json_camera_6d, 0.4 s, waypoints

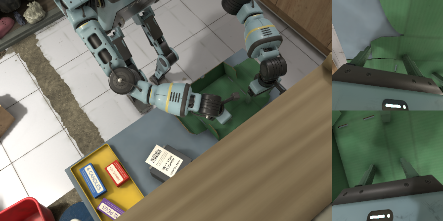R 228 10 1207, 38 13 91, 60 71 -35, 70. L 379 -62 1235, 3 41 91, -89 43 -17, 90. Base. Camera 1914, -6 -41 -91
{"right": {"position": [0.228, 0.010, 1.207], "rotation": [0.700, -0.687, -0.195, 0.603, 0.715, -0.355], "gripper": 0.070}, "left": {"position": [0.379, -0.062, 1.235], "rotation": [0.460, 0.804, -0.377, -0.887, 0.429, -0.168], "gripper": 0.090}, "base": [0.000, 0.000, 0.000]}

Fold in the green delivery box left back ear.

{"right": {"position": [0.228, 0.015, 1.220], "rotation": [0.706, -0.682, -0.192, 0.604, 0.721, -0.339], "gripper": 0.070}, "left": {"position": [0.375, -0.060, 1.232], "rotation": [0.447, 0.770, -0.455, -0.892, 0.420, -0.165], "gripper": 0.090}, "base": [0.000, 0.000, 0.000]}
